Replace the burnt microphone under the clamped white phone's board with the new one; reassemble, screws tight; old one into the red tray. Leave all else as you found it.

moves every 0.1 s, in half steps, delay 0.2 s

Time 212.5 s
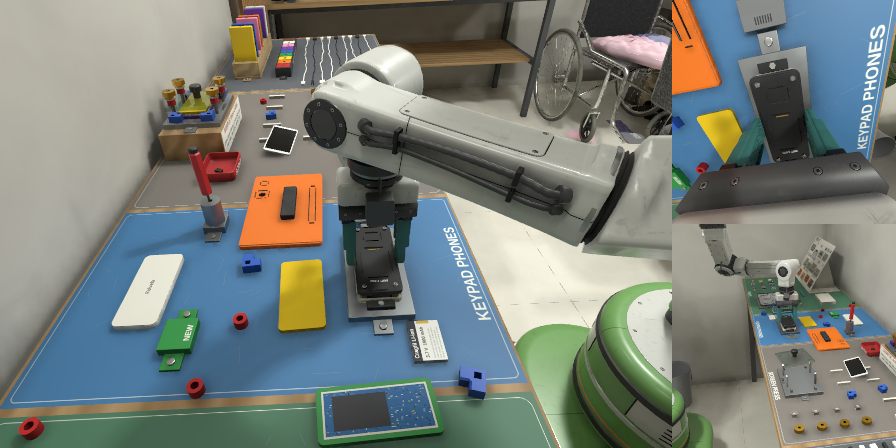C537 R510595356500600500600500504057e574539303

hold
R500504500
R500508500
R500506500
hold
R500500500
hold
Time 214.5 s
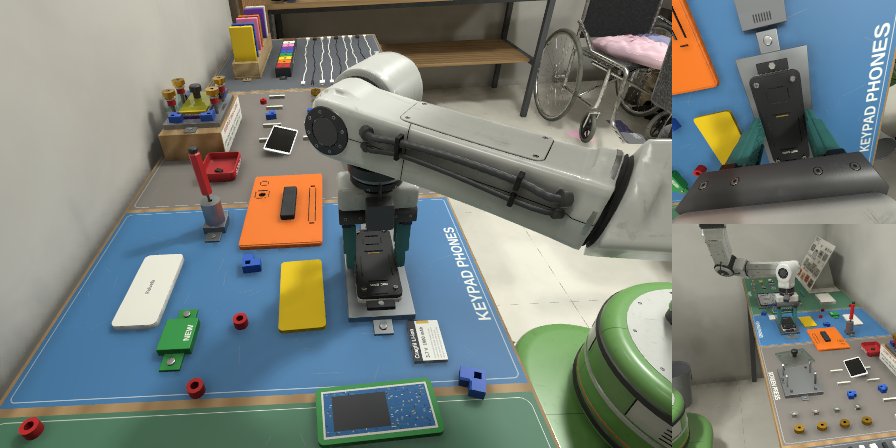C537 R510597356500600500600500504057e574539303

hold
hold
hold
hold
R500498500
R500488500
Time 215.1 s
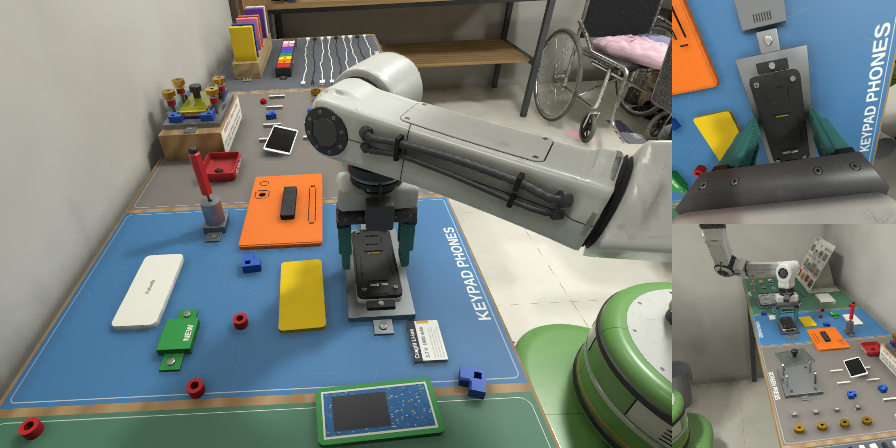C537 R510597356500600500600500504069e575539304

R499476502500502500477
R494464505500508500500e478486489
R485456511500518500500
R470462520500532500500
R460472530500544500500
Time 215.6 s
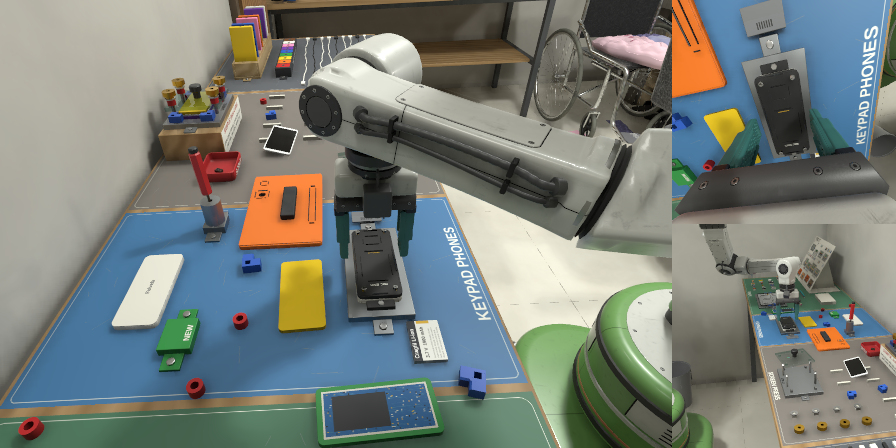C537 R508590357500600500600500498069e570537302

R452478535500552500500
R448478537500556500500
R447478538500558500500e414464506
R447478538500558500500
R447478538500558500500
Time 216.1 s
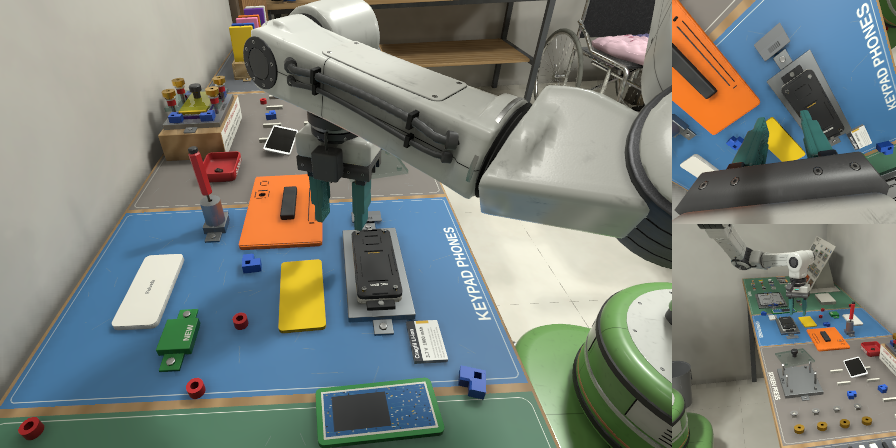C537 R496583366500600500588500453046e550530303

R447478538502558501500
R447478535502558501500
R447478535500558500500e431460524
R444478539500558500500e430458528
R440478538500556500500e435462532
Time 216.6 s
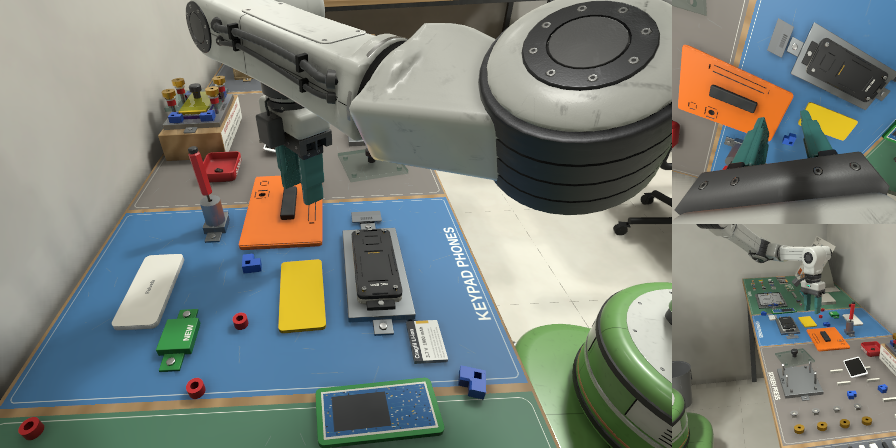C537 R482578375501600500552500415046e530521308

R427478536502556501500e436466540
R415480532500552503500e435462544
R413486523500538503500e444464543
R422490512500524500500e456474540
R442496505
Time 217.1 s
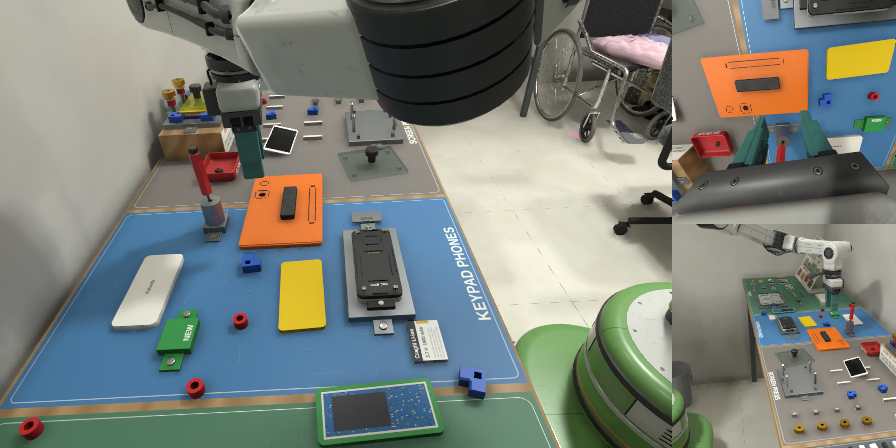C537 R463573384500600500509500400046e513511319

R464498501
R486500499
hold
R500500500
hold
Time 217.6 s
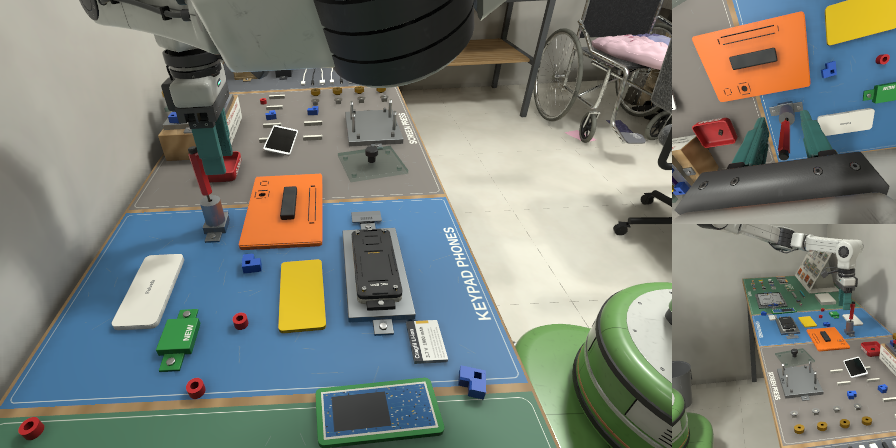C537 R454572385501600500504500400046e509509323

hold
R497504500500502500486
R490512500497502498500
R482522501494502495500
R473532503493502492500
R470538500493502492500
R473536500495500494500
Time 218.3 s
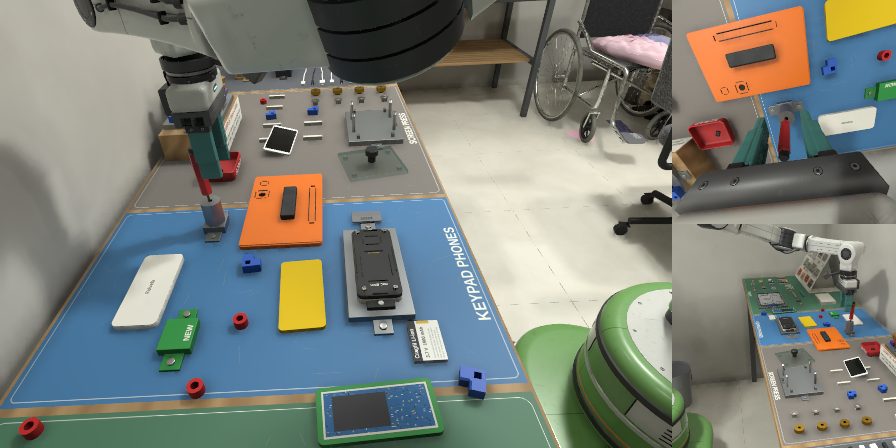C537 R451575385503600497502497400040e506510328

R482528501
R490518500498500499500
R496510499
hold
hold
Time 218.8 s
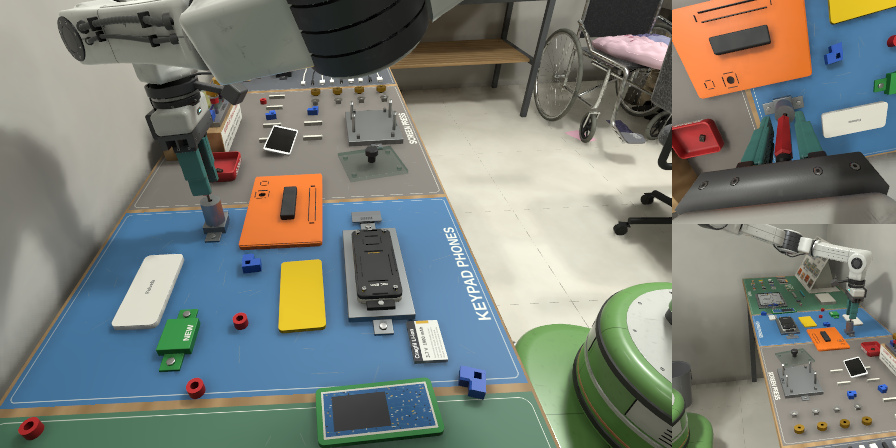C537 R446583385507600494502494400032e503511335

R500498500500500500468
hold
hold
hold
hold
hold
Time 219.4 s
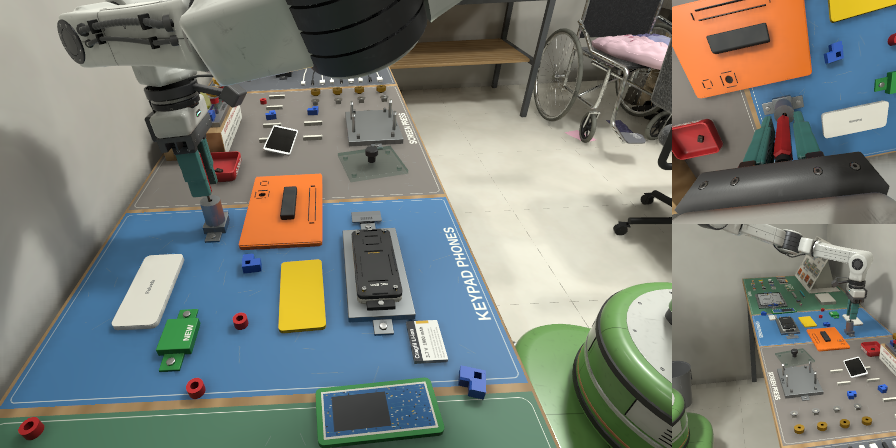C537 R446583385507600494502494400019e503511335

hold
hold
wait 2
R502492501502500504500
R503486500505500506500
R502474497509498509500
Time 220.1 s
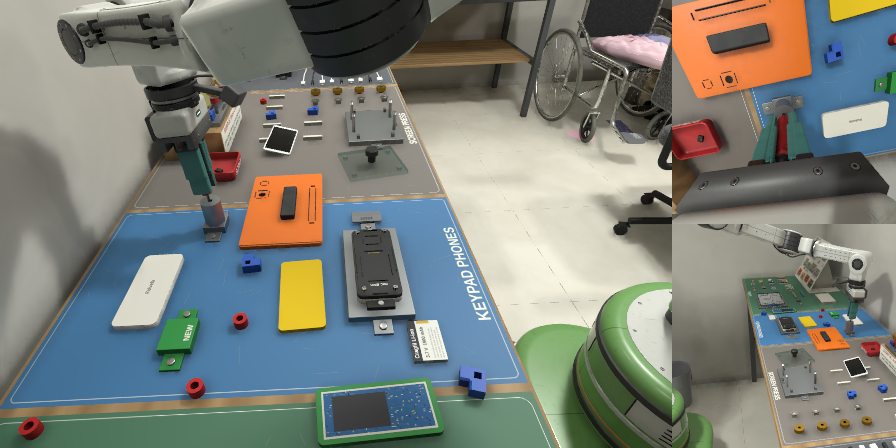C537 R446583385506600494502494400015e503511334

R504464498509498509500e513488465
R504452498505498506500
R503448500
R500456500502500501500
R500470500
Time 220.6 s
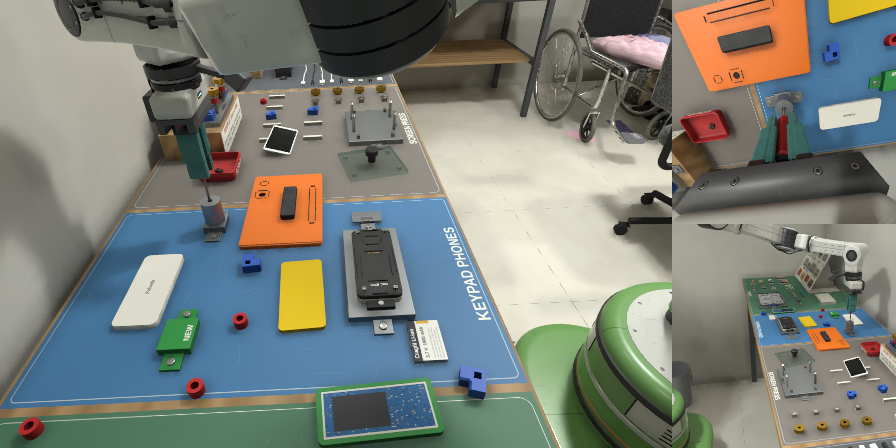C537 R446573385500600500503500400015e506508327

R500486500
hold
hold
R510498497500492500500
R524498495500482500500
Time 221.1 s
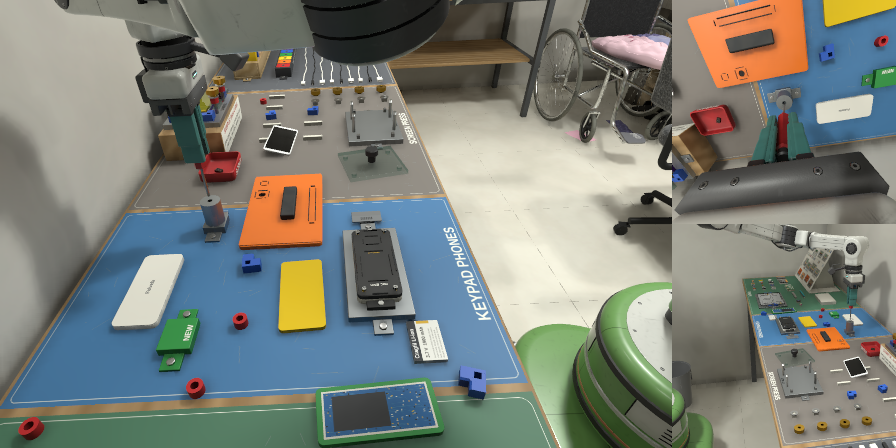C537 R446569384500600500503500400015e505506327

R544500487500466500500
R563500484500450500500e537518460
R583500479500434500500e549524449
R597498476501424498500e558530448
R602500476501418498500
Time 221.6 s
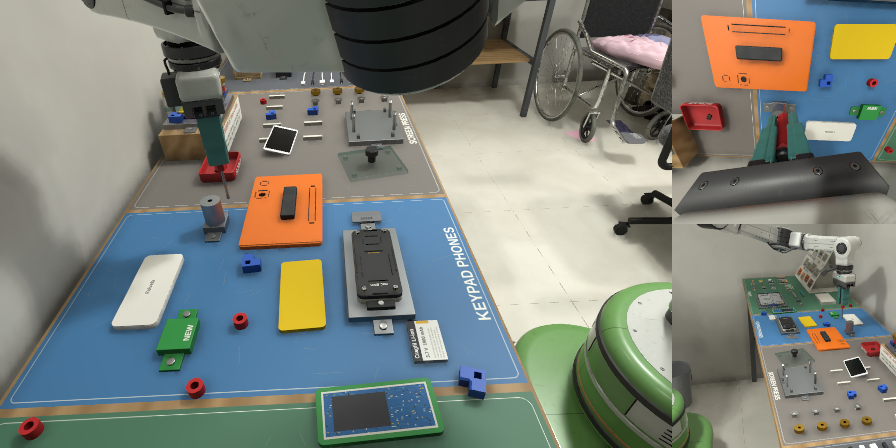C537 R459569381499600500539500408015e513510318

R603498474500418497500
R603500474500424497500e574542460
R603498474498428499500e567516455
R602498476500430500500e561494450
R598500475501432498500e561492453
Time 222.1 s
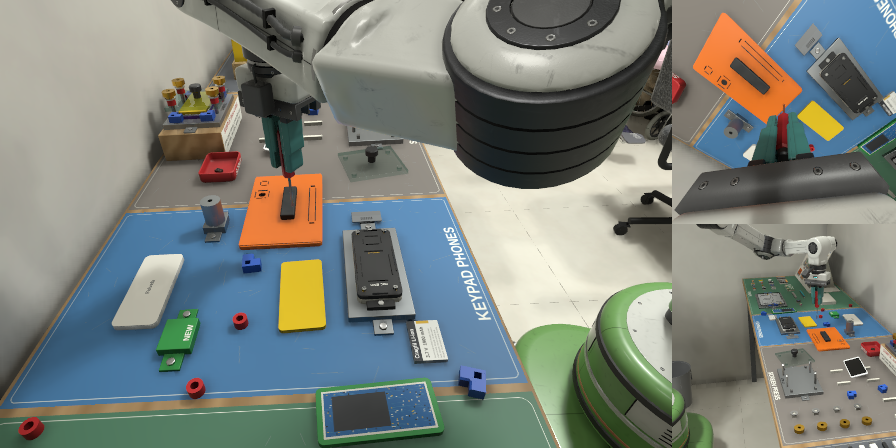C537 R486569374499600500589501454015e532520306

R581512480501438498500e561512470
R561520485500446497500
R533526492500460497500
R515524496500474500500
R503514500500488500500
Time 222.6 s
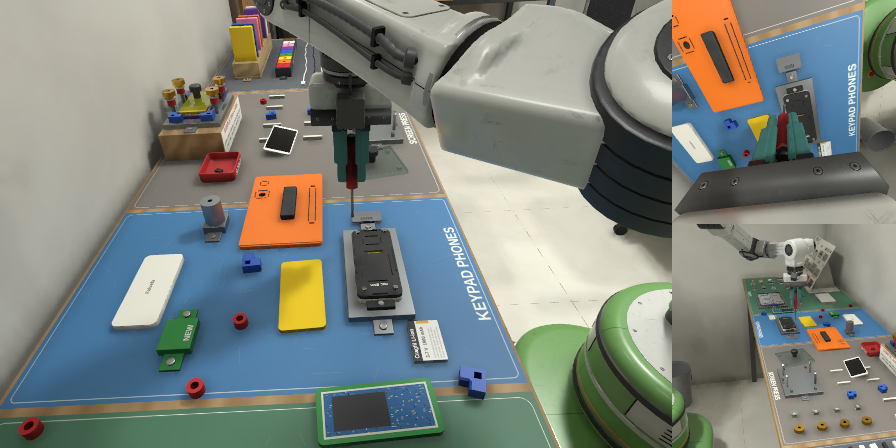C537 R504572370500600500600500504015e547524299

hold
R500500500
hold
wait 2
R500506500500496500500
R500514500500494500500
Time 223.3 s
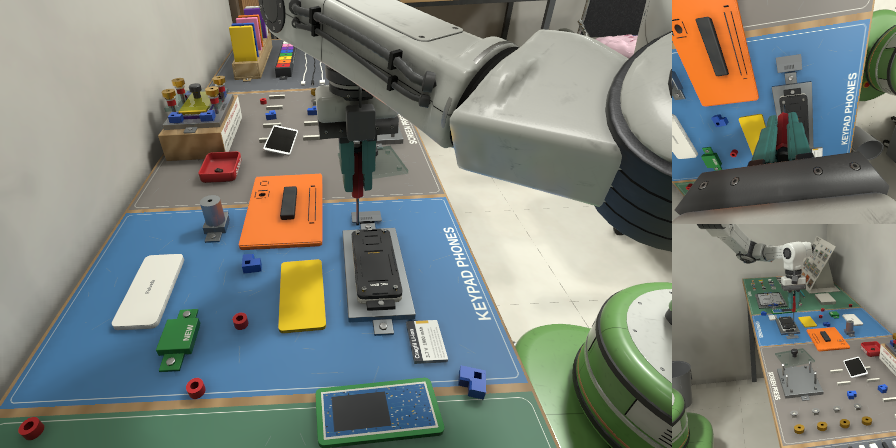C537 R505574370500600500600500509015e548525300

R500514500
R500508500
R498504499
R500504500
R500504500
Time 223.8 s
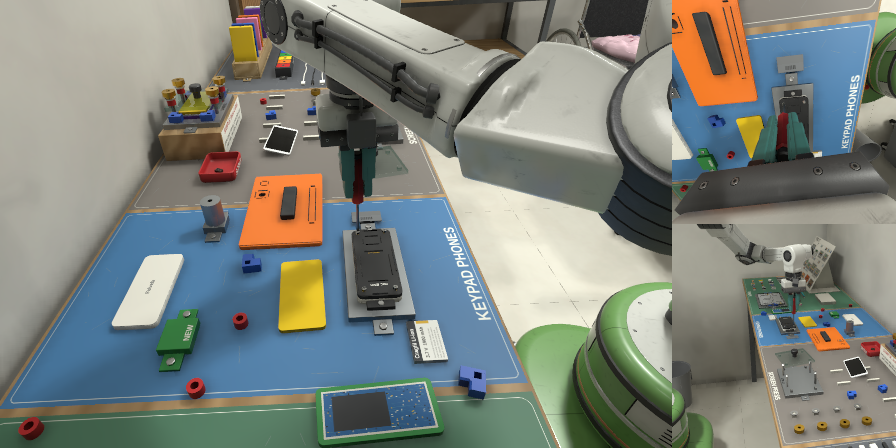C537 R505577370500600500599500512015e549527300

R500504500
hold
hold
R500502500500548500500
R500502500500596500500e468444479
R500502500500620500500
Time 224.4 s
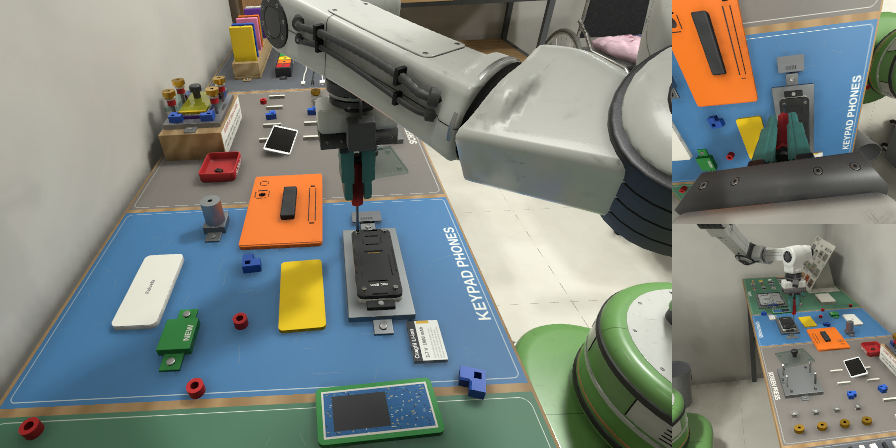C537 R505578370500600500600500509015e549525300

R500502500499622502500
R500502500499622502500e459432488
R500502500500620500500
R500502500498620499500
R500502500499622502500
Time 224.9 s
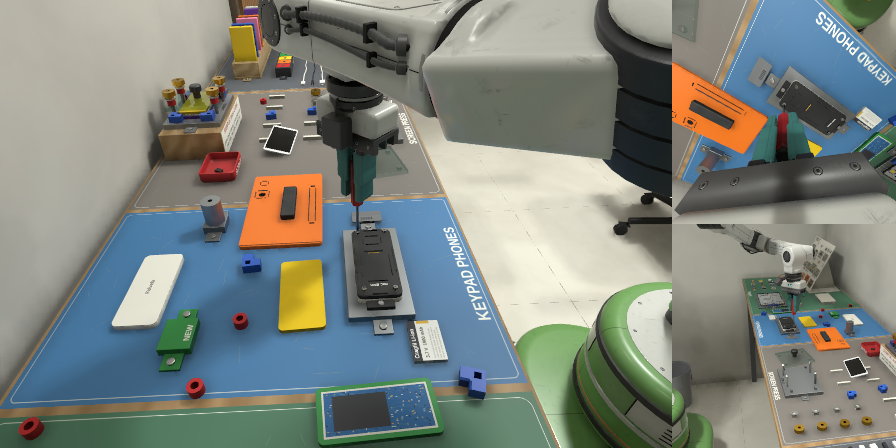C537 R504578370500600500556501417015e539508295

R500502500499622502500e463438503
R500502500500622500500
R500502500498620499500
R502502501499620502500
R502502501499616502500e484480508
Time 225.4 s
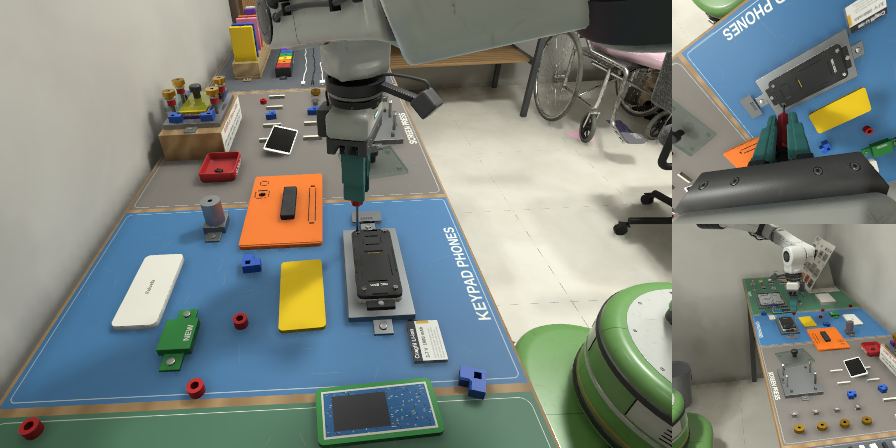C537 R504578370500600501453501412015e531494295

R502502501500612500500e491490506
R500502500500610500500e501502498
R500502500500610500500e497496500
R500502500500610500500e504508498
R500502500500610500500e500502500
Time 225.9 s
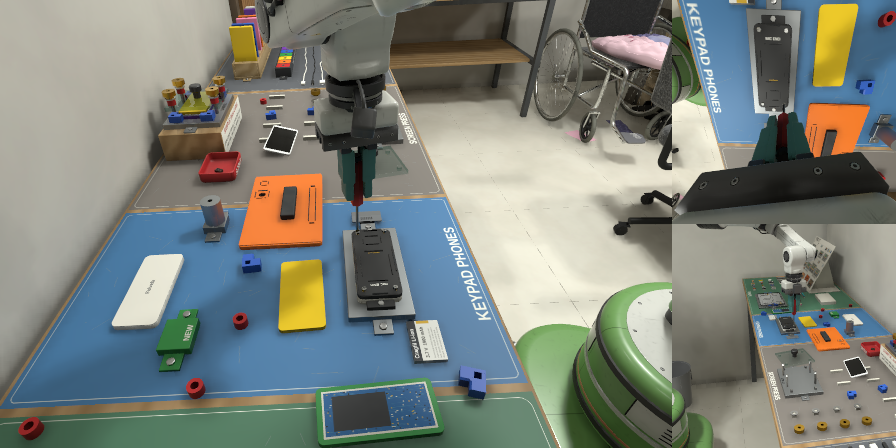C537 R504578370500600500400500494015e528490296

R501502498500608500500e503506500
R501502498500610500500e502500497
R501502498499610502500e500500500
R500502500499610502500e502504497
R500500500500602500500e503506500
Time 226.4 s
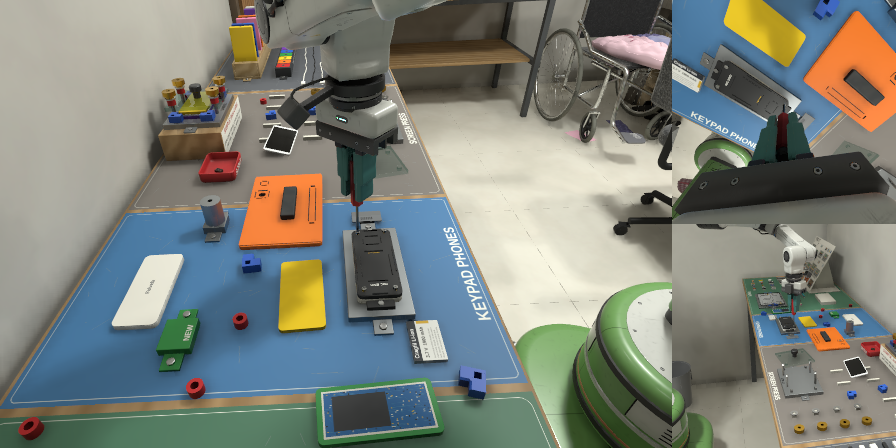C537 R505578370500600500441500581015e528490296

R500496500500566500500
R500490500500518500500
R500490500500456500500
R500496500500408500500
R500500500500384500500
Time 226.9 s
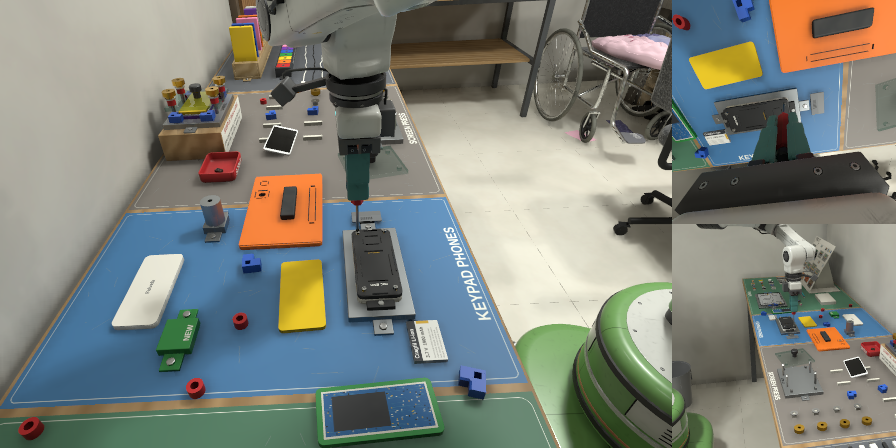C537 R505577370500600500490500599015e529491296

R502500501500380500500
R500498500500380500500
R500498500500380500500
R500500500500380500500
R500500500499382502500e522546507
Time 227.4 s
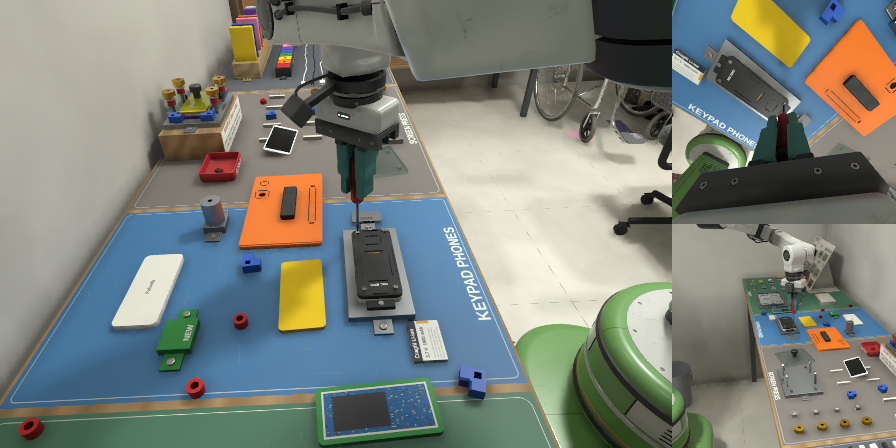C537 R505577370500600501409500542015e538505295

R499500502498386499500e514536508
R500500500498388499500
R500500500500386500500
R500500500500384500500
R500500500500382500500
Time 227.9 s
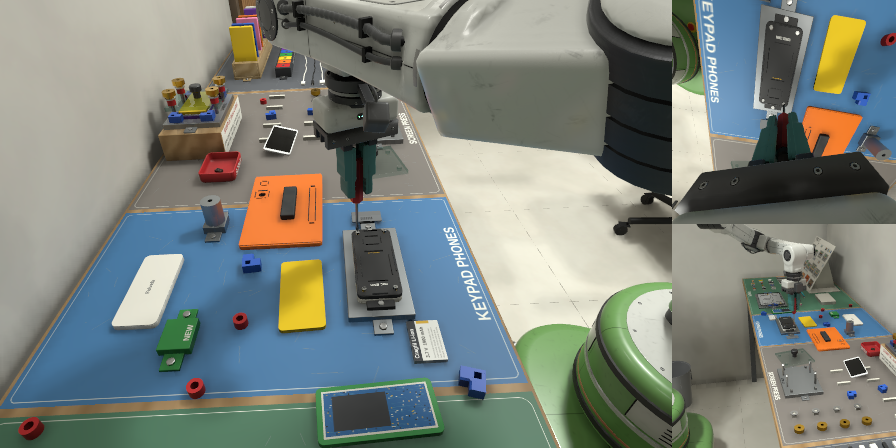C537 R504577370500600500418500443015e544518297

R500500500500380500500e533560526
R500500500500380500500
R500500500500380500500
R500500500500380500500
R500500500498382499500
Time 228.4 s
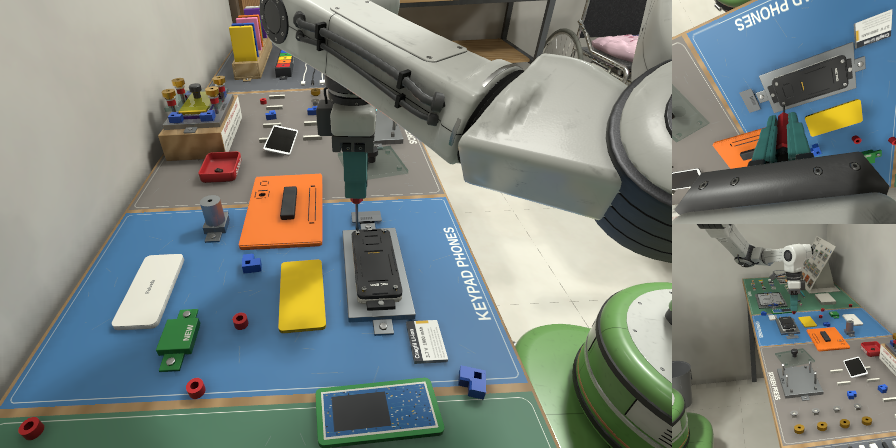C537 R504577370500600501511501401015e553535305

R501500498498382499500e529560551
R503500500499380502500e521538535
R502498501499380502500e511516515
R500500500500384500500e502502504
R500504500500420500500e499496494
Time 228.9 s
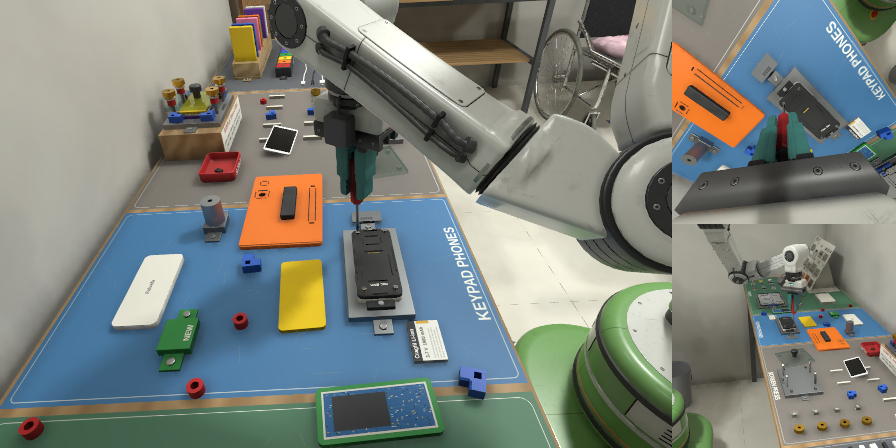C537 R505577370500600500593500463015e560547315

R500508500500466500500e498492489
R500506500500492500500e499492492
R500504500e501496496
Re500498497
hold
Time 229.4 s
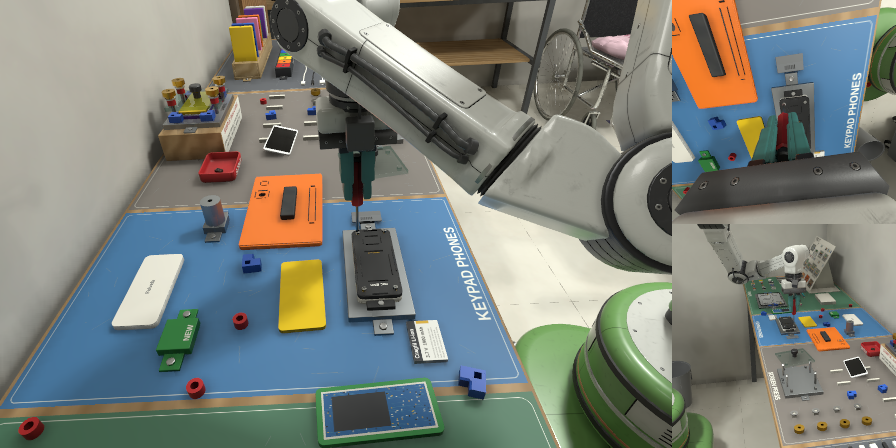C537 R505578370500600500600500510015e560546314

hold
R500502500500550500500
R500502500500598500500
R500502500500620500500e462432447
R500502500500622500500
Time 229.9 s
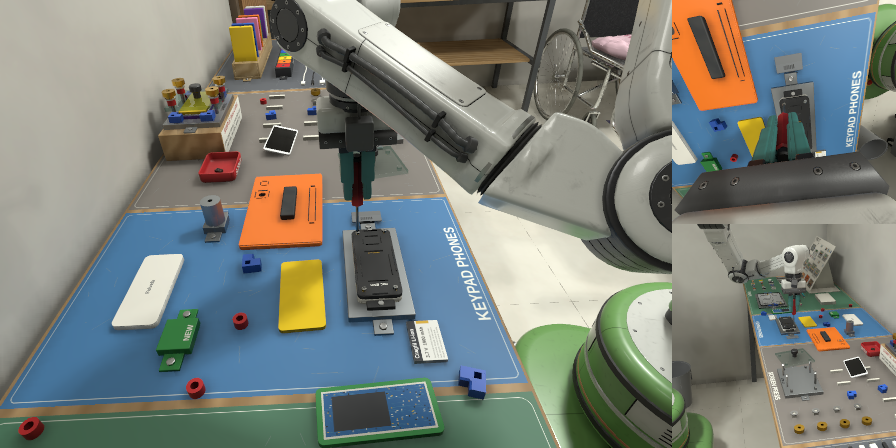C537 R505578370500600500599500487015e557541309

R500502500500622500500
R500502500500622500500
R500502500497622500500e457428471
R500502500497622500500
R500502500500622500500
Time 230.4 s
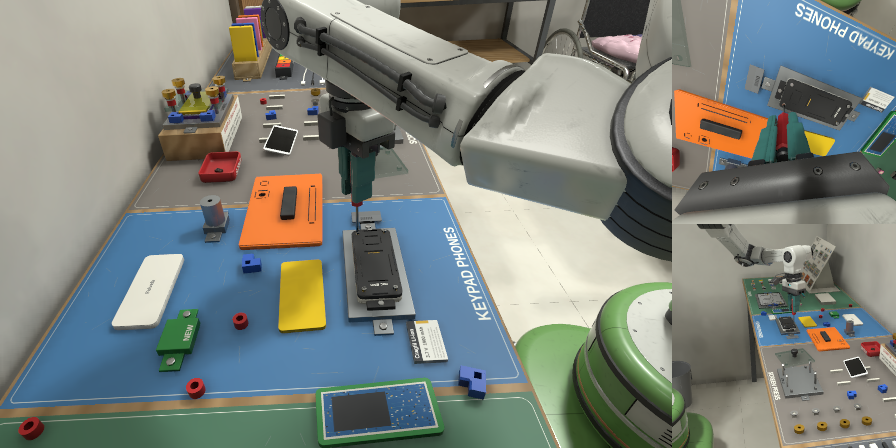C537 R504578370500600501535501406015e547523299

R500502500500622500500
R502502501499622502500e460436490
R502502501499620502500
R500502500498620499500
R500502500498622499500
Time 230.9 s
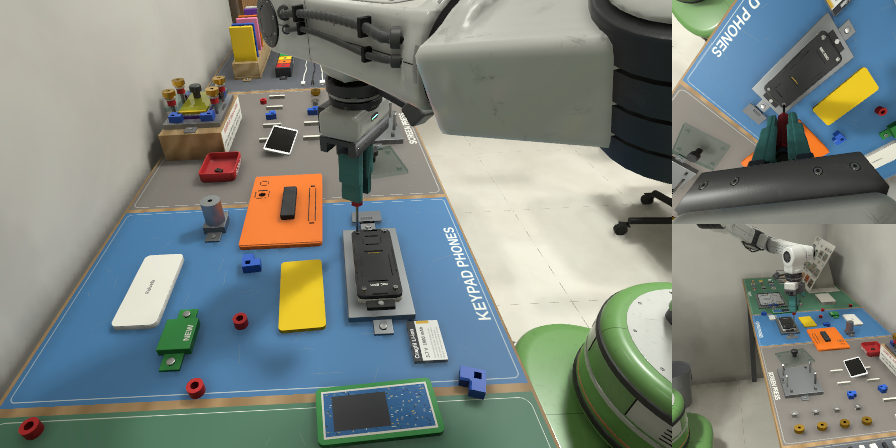C537 R504578370500600501433500426015e538507295

R502502501499622502500e465440504
R502502501499620502500
R500502500500616500500
R500502500500612500500e480466507
R500502500500610500500e493486500
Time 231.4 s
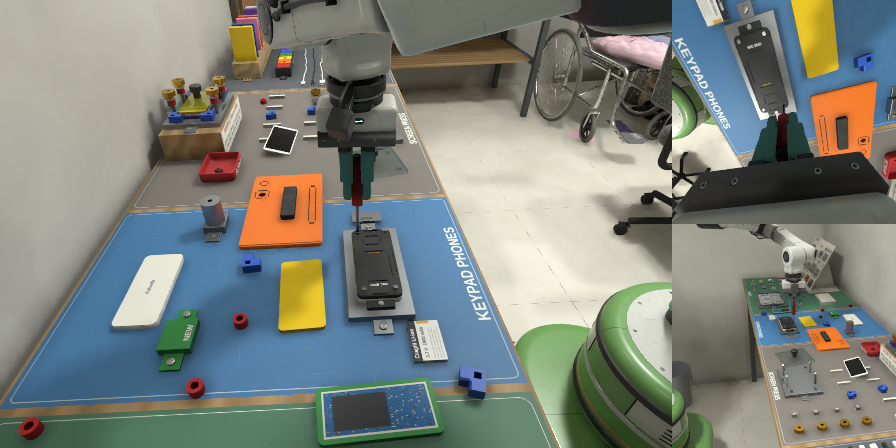C537 R505578370500600500403500524015e529492296

R500502500499610502500e499502502
R501502498500610500500e502500497
R501502498500610500500e499498502
R500498500500590500500
R500492500500548500500e503502500
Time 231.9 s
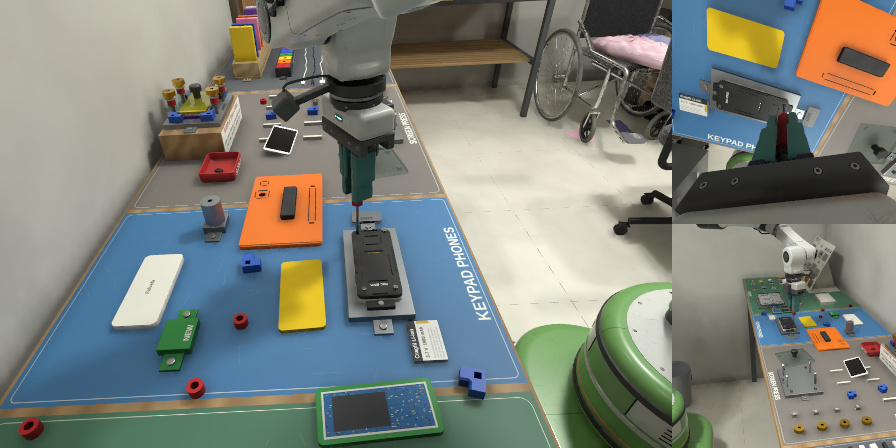C537 R505578370500600500468500595015e528490296

R500490500500492500500e515520493
R500492500500434500500e523538492
R500498500500396500500e526548494
R500500503500382500500
R502500501500380500500
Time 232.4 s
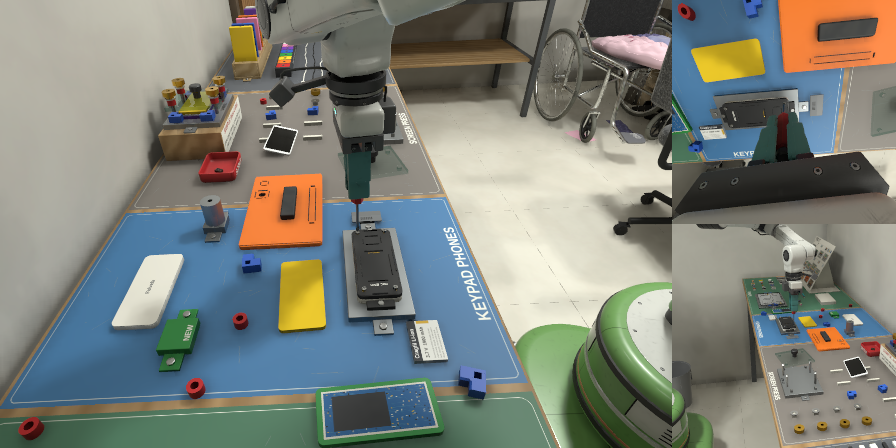C537 R505577370500600500468500595015e532495295

R500500500499380502500
R500500500500382500500
R499500502500386500500
R500500500500388500500e517536507
R500500500500386500500
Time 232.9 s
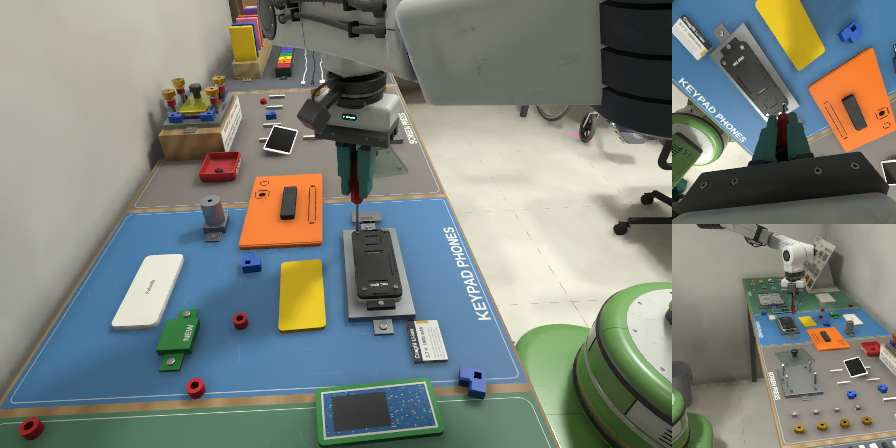C537 R505577370500600501401500517015e540510295

R500498500500384500500
R500500500500382500500
R500500500498380499500
R500500500498380499500e530560527
R500500500500380500500
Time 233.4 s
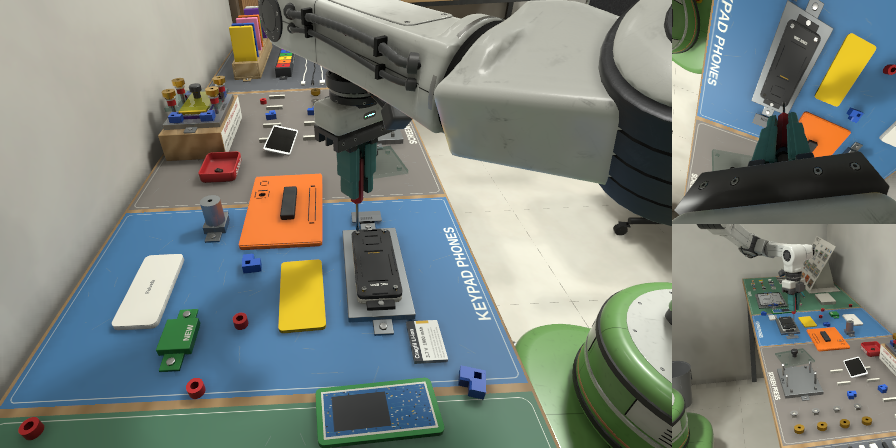C537 R504577370500600500436500423015e547524299

R500500500500380500500
R500500500500380500500
R500500500500380500500e531562545
R501500498500380500500
R501498498500382500500e527548544
